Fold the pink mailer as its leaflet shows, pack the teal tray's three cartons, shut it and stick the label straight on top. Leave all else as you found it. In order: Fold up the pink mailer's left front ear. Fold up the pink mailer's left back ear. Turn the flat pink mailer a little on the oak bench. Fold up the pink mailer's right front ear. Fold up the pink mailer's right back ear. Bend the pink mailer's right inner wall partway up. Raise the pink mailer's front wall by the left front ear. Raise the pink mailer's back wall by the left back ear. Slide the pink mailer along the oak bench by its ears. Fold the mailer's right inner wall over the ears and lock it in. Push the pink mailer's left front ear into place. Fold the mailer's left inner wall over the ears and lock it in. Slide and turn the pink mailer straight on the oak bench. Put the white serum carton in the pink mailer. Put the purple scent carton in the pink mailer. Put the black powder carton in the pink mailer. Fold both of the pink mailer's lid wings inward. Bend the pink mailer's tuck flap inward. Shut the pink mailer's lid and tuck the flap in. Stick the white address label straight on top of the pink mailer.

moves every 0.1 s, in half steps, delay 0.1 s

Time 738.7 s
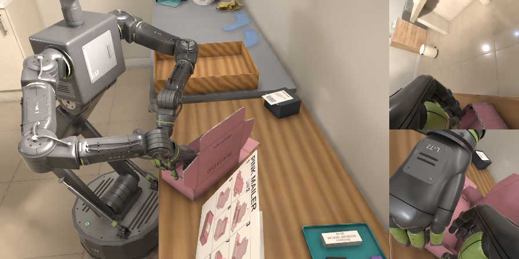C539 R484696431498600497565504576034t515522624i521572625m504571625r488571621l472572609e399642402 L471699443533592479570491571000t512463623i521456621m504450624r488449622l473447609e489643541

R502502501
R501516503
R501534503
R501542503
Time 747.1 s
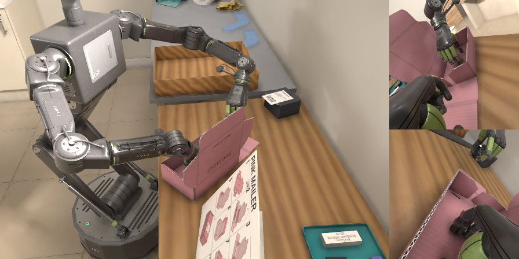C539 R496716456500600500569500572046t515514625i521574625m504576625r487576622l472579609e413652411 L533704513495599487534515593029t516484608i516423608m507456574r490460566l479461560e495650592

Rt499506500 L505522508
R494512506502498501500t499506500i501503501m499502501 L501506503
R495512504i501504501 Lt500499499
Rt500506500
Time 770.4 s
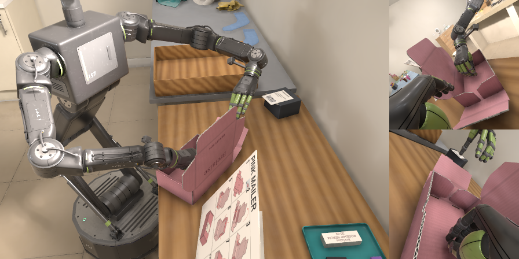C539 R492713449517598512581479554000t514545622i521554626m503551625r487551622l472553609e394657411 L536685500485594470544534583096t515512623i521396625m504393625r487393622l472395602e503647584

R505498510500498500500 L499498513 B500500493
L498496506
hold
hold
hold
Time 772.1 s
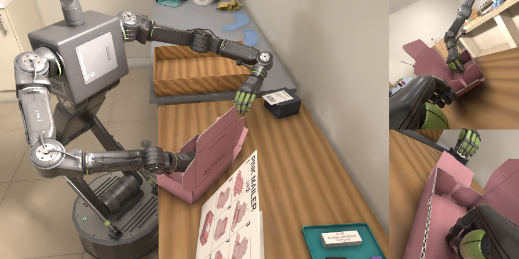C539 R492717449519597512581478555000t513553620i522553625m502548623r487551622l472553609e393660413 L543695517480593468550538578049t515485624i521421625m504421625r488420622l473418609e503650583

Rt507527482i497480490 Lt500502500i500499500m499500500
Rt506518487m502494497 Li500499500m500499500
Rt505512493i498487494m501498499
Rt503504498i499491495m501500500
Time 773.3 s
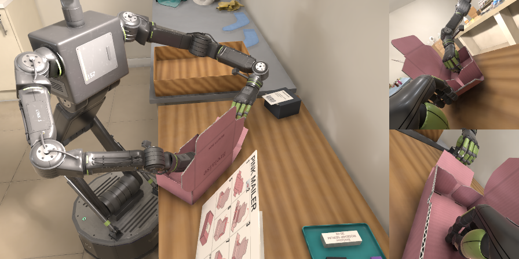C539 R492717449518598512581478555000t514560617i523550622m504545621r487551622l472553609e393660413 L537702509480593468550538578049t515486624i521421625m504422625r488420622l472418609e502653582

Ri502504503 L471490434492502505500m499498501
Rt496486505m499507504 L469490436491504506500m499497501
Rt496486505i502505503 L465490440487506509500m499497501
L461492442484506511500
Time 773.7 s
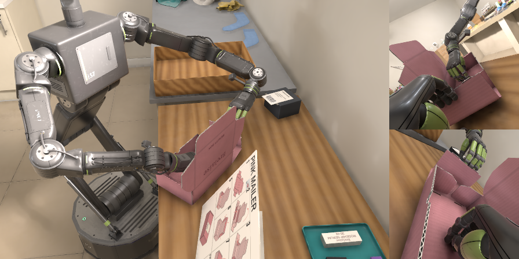C539 R492717449519597512581478554000t515558617i524549624m504544621r487551622l472553609e393660413 L531699495475589463550545574050t515486624i521421625m504421625r488420622l472418609e502655576

Rt495486505i502505503 L461496445483506513500
Rt495486504 L462496448482508514500
Ri503505502m498508504 L465500454483508513500m500501500e493516455
L470504462486508510500e492510460
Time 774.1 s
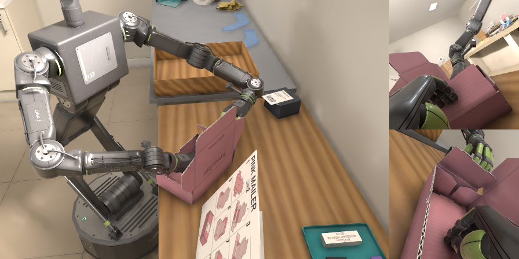C539 R492717448519597512581478554000t515557616i524549625m504543620r487551622l472553609e393660413 L522698483464581453549559564050t515486624i521421625m504420626r488420622l472418609e500660568

Rt494487505m498509504 L482502479491504506500
Ri503506501 L493500493m501500500
L499498502500500500500
L499498502
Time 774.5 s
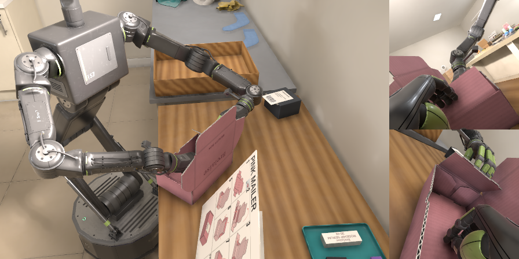C539 R492717448519597512581477554000t515556616i525549625m504543620r487551622l472553609e393660413 L519698479460576450548565559050t515486624i521421625m504421625r488420622l472418609e499662563

hold
Rt494487505
Lm500499499
Ri502505502
hold
Lm500500501
Ri502505502
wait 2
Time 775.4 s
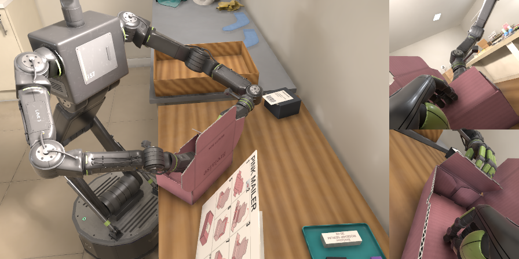C539 R492717449519597513581477554000t515554617i526551625m504544620r487551622l472553609e393660413 L519698479460576450548564559050t515486624i521421625m504420625r488420622l472418609e499662563

hold
L484504485507500493500t500498500i500501500m500501500r500502500l500502500
L469508471516502486500t500491499i500505499m500502499
L466510467523502482500t501484498i500508499m500504499
L471508470527500479500t500501500i500501500m500499501
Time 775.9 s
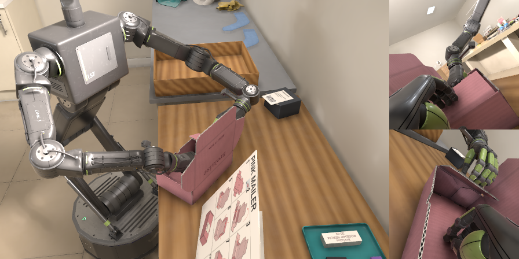C539 R492717449519597513581478554000t515554617i526551625m504544620r487551622l472553609e393660413 L515699475465583456553556564041t515480624i521424625m504424624r488422622l472420609e499661564

L481508478529500476500i500497501
L485510483529500476500t499508501i500494501
L489510488529500476500i500497501e513464487
L492508490529500476500i500499500
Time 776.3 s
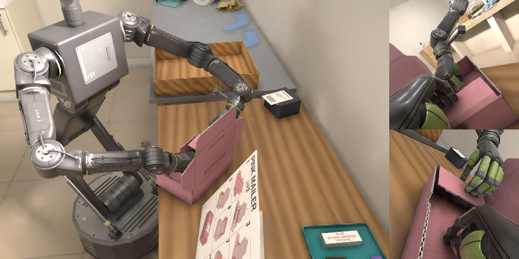C539 R492717449519597513581477554000t515554617i526551625m504544620r487551622l472553609e393660413 L512702472480595476560531574048t515485624i521422626m504423625r488422622l472420609e502656563

L493508493529500476500i500501500
L493510493529500476500
L494510494529500476500t501498501m499499501
Rm498507504 L494510494529500476500t501498500i500501499r500504500l500504500
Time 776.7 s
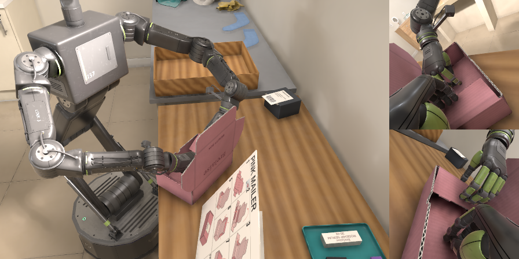C539 R492717449519597513581477554000t515553617i526551625m504544620r487551622l472553609e393660413 L512704471499600498563503577049t514487624i521423626m504423625r488422622l472420609e504649558

L494510494528500478500t501493500i500503500m500501500r500506500l500506500
L496508495526500478500t501489498i500505499m500503499
L497504498516500486500
Lr500502500l500502500
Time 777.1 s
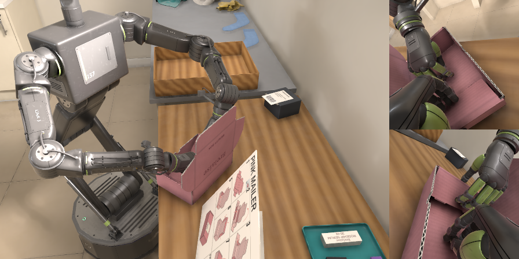C539 R492717449519597513581477554000t514553617i526551625m504545621r487551622l472553609e393660413 L512706471515597518561477575046t515485624i521426625m504423625r488427622l472426609e503643550

Lt500493499i500501500l500501500
L497498498500502500500t500495500
Lt500497500i500500501m501500500
Lt500497500i500499500
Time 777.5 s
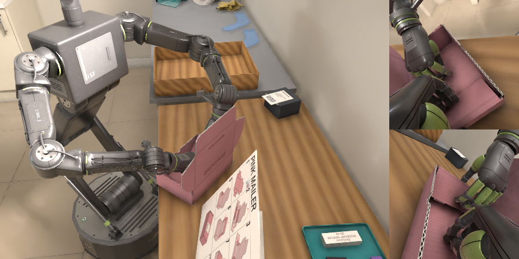C539 R492717449519597513581477554000t514553618i526551625m504545621r487551622l472553609e393660413 L512706471516597519561475575044t515485624i521426625m504425625r488429622l472427609e503642549

L497498498499500502500t500497500i500499500
Lt500497500
Lt500497500
Lt500497500
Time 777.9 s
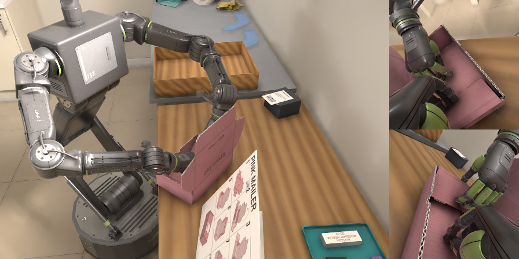C539 R492717449519597513581477554000t514553618i526551625m503545621r487551622l472553609e393660413 L512706471516597519561476575046t515486625i521426625m505425625r488429622l472427609e503642549

Lm499499501
L500506500t500491499i500502500m499500500
Ri501503501 L502520501t501482497i500506499m500503499e498504496
L502530501t502473494i500511498m500506499
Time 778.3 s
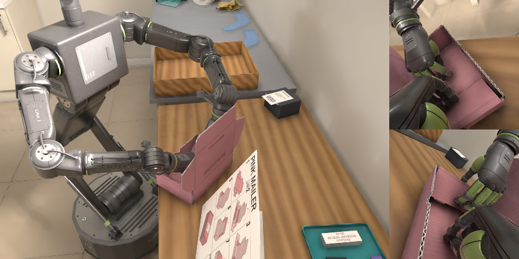C539 R492717449519597513581477554000t514553618i526551625m503545621r487551622l472553609e393660413 L512707471516597518561476575045t515486624i521427625m504424625r488429622l472427609e503643549

L502532501500502500500t502474494
L500528500t501477496m500504500r500502500l500502500
Lt500486498i500501500m500501500l500503500
L494508494t500492499i500496501m500499500r500502500
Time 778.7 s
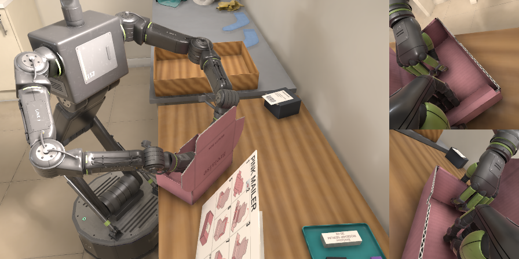C539 R492717449519597512581478554000t514552618i526551625m503545621r487551622l472553609e393660413 L513712472516597519562475575029t516478623i521436623m504430624r488430622l472428609e502645548

Lt499495500i500494502m500498501
Lt499496500m500497501
Lt500489498i500501500m500500501
Lt501474494i500510498m500504499
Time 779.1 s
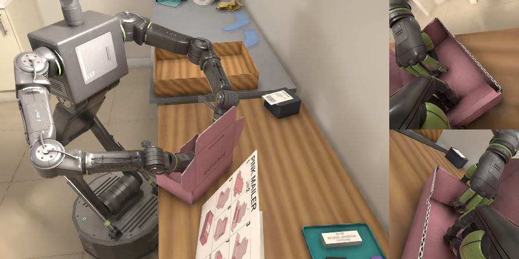C539 R492717449519597513581477554000t514552618i526551625m503545621r487551622l472553609e393660413 L513712471516597519562476575037t516481624i521430625m504428625r488431622l472430609e502645548

Lt503460486i499517495m500509497
Lt503460485i499517495
Lt503460484i499516495m500509498r500505500l500504500
L495502497498502503500i500517494l500505500
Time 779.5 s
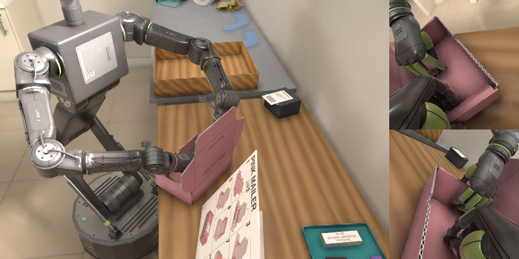C539 R492717449518597512581478554000t514552618i525549624m503545621r487551622l472553609e393660413 L513712472516597519562475575023t515474623i520436624m504435623r488432622l472430609e502645548

L497502501495504504500
Rt494491503 L499504502494504506500
Ri502505502 L497504501494504506500t503466485m501506498
Ri503506502 L497504501494504506500t503469486
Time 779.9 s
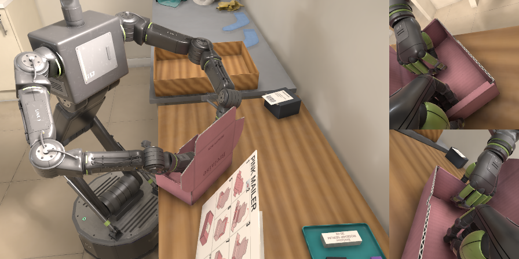C539 R492717449518597512581478554000t514552618i525549624m503545621r487551622l472553609e393660413 L515712473513598515564480574014t516468622i521439623m504439623r488436622l472434609e503646550

L496504500491506506500t503467485i499519493m500508497r500503500l500502500
L497504501489506510500r500505500l500505500
L497502501488504511500t503472487m500506498r500505500
L498504503491504511500i498516493
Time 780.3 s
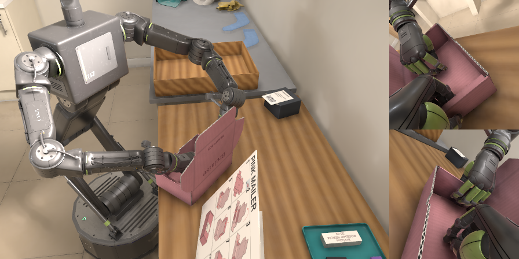C539 R492717448519597512581478554000t514552618i525549624m503545621r487551622l472553609e393660413 L515712474509599509567488573004t516462621i522443623m504443622r488440622l472438609e503648553

Ri502506502 L500506504492504509500i498517492
L498506503493504507500i499518492
L499506502t503474488m501507497
hold
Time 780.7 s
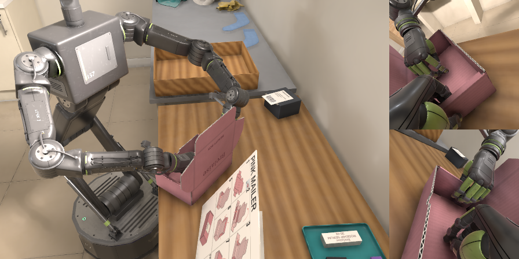C539 R492717448519597512581478554000t514552618i525550625m503545621r487551622l472553609e393660413 L516712475503600503569496572003t515460621i520442624m504443622r488442622l472439609e503650554

hold
hold
Lt502476488i500520491
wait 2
Rt495491502 Li494518491
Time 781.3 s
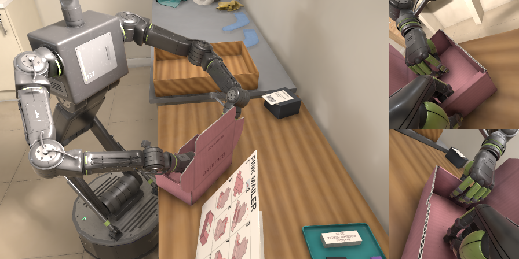C539 R492717448519597513581478554000t514552618i525550625m503545621r487551622l472553609e393660413 L516712474503600502569496572003t517461621i526442624m505443623r488442622l472439609e502650554

hold
R493514503
R493496503498500503500
R493476503i502505502
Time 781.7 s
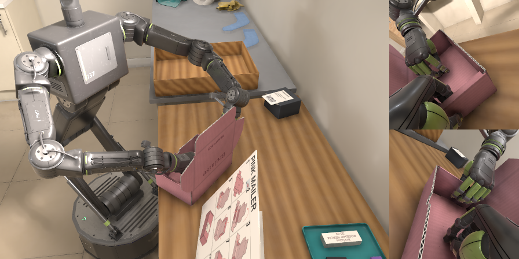C539 R492717448518598512581478554000t514551617i525550625m503547622r487551622l472553609e393660413 L516712474503600502569496572003t516461621i522442624m505443623r488442622l472439609e502650554

R496454502i500502501
R497440505494500498500i498499500 L497506505500500500500t501476489i498519491m500508496
R499432513486494500500t496489503i497497500m500502501
R501428524478488501500e525446490
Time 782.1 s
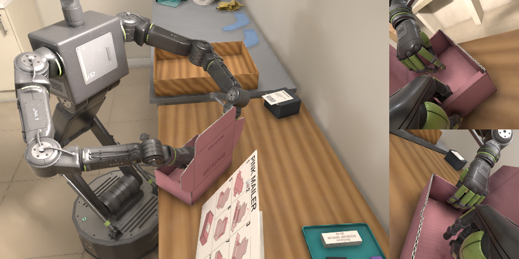C539 R491709449518598510581480555000t511545619i526555627m502551625r487551622l472553609e392656411 L516712474503600502569496572003t516461621i521442624m505443623r488442622l472439609e503650555

R502430534472486499500i498497499 Lt502474488i501522490m500511495r500503500l500503500
R506440544469484500500t501497501i498499500m500499500
R512460560469484500500t502499501i499501500m501499500
R520480574472482499500t503497501 Li500522490r501506497
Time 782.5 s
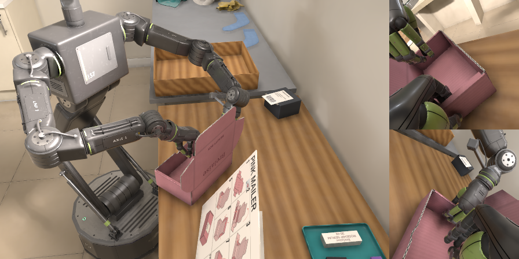C539 R492694455517598493575492566001t509535622i523549625m502553625r487551622l472553609e399644410 L515712474503600502569497572003t515461621i520442624m504443623r488443622l472442609e503650555

R523494580473482497500t503508497i499494497m501497498
R524500579474484496500t505523490i498486493m501493496
R522504573479486496500t507535481i497480489m501490494
R523510564485490498500t505527486i496486493m501492496 Lt502473487m501511494r500504499
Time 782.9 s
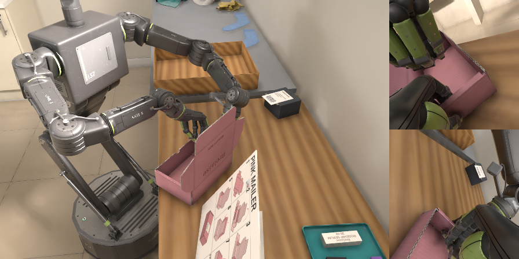C539 R497692471521594475566505575000t512541620i523545623m503549624r487551622l472553609e414641418 L515712474503600502569497572003t515461622i520443624m504444623r488445621l472442609e503650555

R524514548491494499500t503511495i497495498m502495498r500501500
R519514531t502500500i500496499m502497499e526500526
R509508513t501494502i501499500m502497499
Rt499486504i501504502m501499500
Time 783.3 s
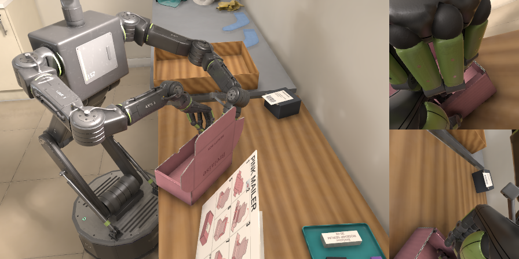C539 R502695482523592469562511578000t513551616i522544623m502549624r487550621l473552609e423641426 L515712474502600502569497572003t515461622i520443624m504444623r488445622l472442609e503650555

Rt498485504i500505502m501500500
Ri501505502
Rt497487504
Lt501473488
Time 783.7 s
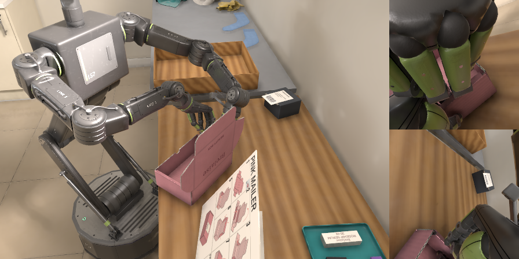C539 R503695482523592469562511578000t514547617i523546624m504548624r487551621l473552609e423641426 L515712474502600502569497572003t515461622i520443624m504444623r488445622l472442609e503650555

R498500499t497487503i502505501
Rt496487503
Rt496487503i502505502
Rm500502501
R498498499i503507502
hold
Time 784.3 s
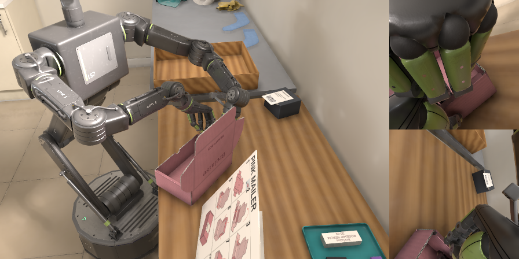C539 R503695482523592469562511578000t513542617i524549625m504548624r487551621l473552609e423641426 L515712474503600502569497572003t515461622i520443624m504444623r488445622l472442609e503650555

R497506501t499499501i500501500m500499500
R498514503t503517495i499493497m500495498 Lt501474488r501505498
R499516502t506531486i497486493m501491495
R500512500t506531484i498487493m501491494
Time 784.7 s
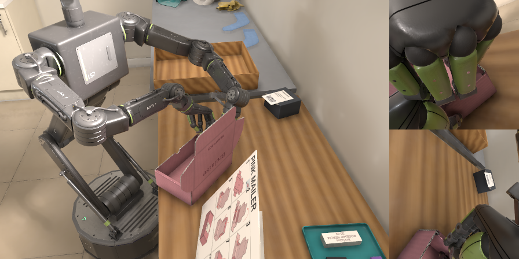C539 R503697483523592469562511578000t511541618i523543623m504548624r487551621l472553609e423642427 L515712474503600502569497572003t515461622i520443624m504444623r488445622l472442609e503650555

R497512498t504521489i500491495m501492495
R497512498t505512494i504496498m501493496
R497508498t504504498i505501501m501495498
Rt502496501i505506503m501498500
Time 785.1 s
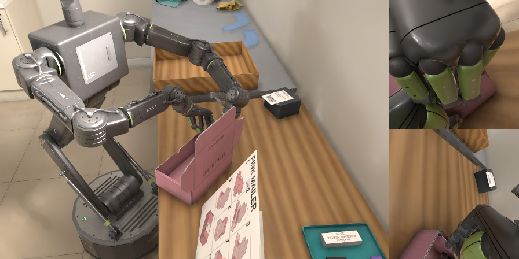C539 R503699482524592469562510578000t510545618i521542622m503550624r487551621l472553609e423644427 L515712474503600502569497572003t515461622i520443624m504444623r488445622l472442609e503650555

Rt500490503i502510504m500500501
Lm501512493r500506497
Rm500499500
R495500497504502505500t501499500i502507502
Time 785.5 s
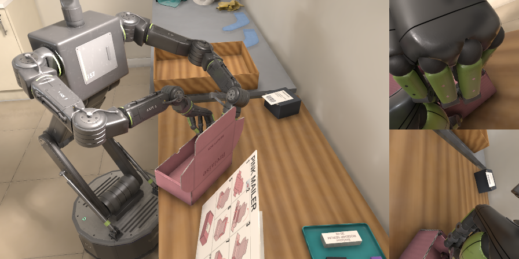C539 R503699482524592469562510578000t510537620i522543623m503551625r487551621l472553609e423644427 L515712474503600502569497572003t515461622i520443624m503444622r488445621l472442609e503650555

R494490494506502509500t502511496i502502500m501495498
R493480493507502511500t503516494i500497499m501493497
R494472494510502511500t503511497i499496499m501496498
R495480497t502501501i499500500m500498499
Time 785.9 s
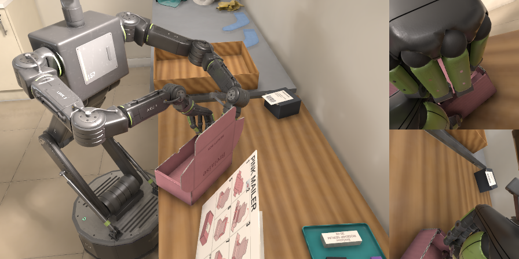C539 R501697481517595473562511578000t512543618i524545624m504549625r487551621l473553609e423642426 L515712474502600502569497572003t515461622i520443624m503444622r487446621l472442609e503650555

Rt501493503i499505502m501500500
R498496499499500502500
Rt501495502
R498498499500500500500t501499501i500501500
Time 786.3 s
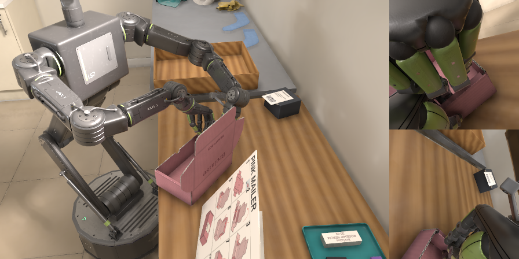C539 R501695481515596475562511578000t513538621i522548625m504549625r487551621l473553609e423641426 L515712474502600502569497572003t515461622i520443624m503444622r487446621l472442609e503650555

R498498499t501505499i499498499m500498499
Rt502508499i499497499
Rt502506499
Rt501498501i500503501m500501500
hold
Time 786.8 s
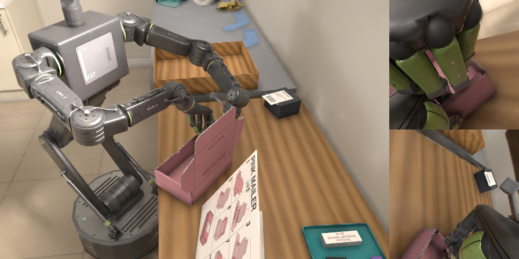C539 R501695481515596475562511578000t513538622i522548625m505549625r487551621l473553609e423641426 L515712474502600503569497572003t515461622i520443624m503444622r487446621l472442609e503650554

hold
Rt501501500i500501500
Rt501506499i500498500m500498500
Rt502508498i500497499m500498499
Rt501501500i500501500m499500500
R501502506498500496500t501498500
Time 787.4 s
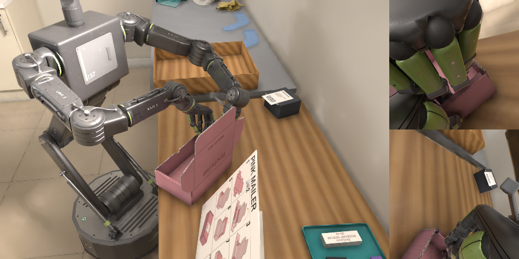C539 R501695481515596475562511578000t514539622i522548625m504549624r487551621l473553609e423641426 L515712474502600503569497572003t515461622i520443624m503444622r487446621l472442609e503650554

R504508512495500492500
R503512511t501500500 Lt500474488i499522489m502513492
R500512507498500496500
R498512503
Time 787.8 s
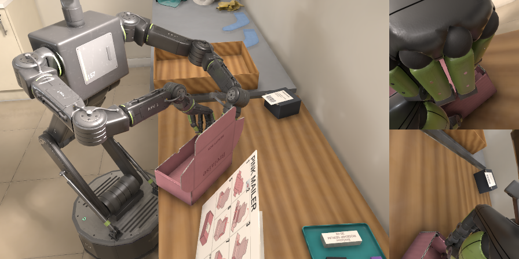C539 R502697483518594473562510578000t513536622i521546624m504549624r487551621l473553609e424642427 L515712474503600502569497572003t515462622i522443624m505444622r487446621l472442609e503650555

R496512502
R497514501 Li497521490m498512493
R497518498
R495518497
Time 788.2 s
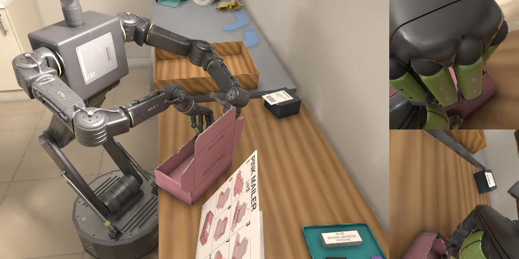C539 R503698484520594472562509578000t513535623i521543623m504549624r487551621l472553609e424643427 L515712474503600502569497572003t516462622i522443624m504444622r487446621l472442609e503650555

hold
hold
R495522497
R495528497t502503499
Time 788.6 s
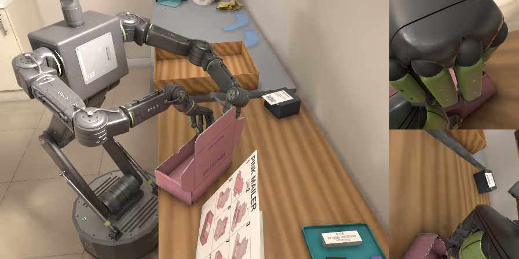C539 R503698484520594472562509578000t512534623i520542622m504549624r487551621l472553609e424644427 L515712474503600502569497572003t515462622i521443624m503444622r487446621l472442609e503650554

R493532496t502503499i502507503
R493536496
Rt502504499i502509504
Rt502504499i502510504 Lt501474488i499522489m502513492
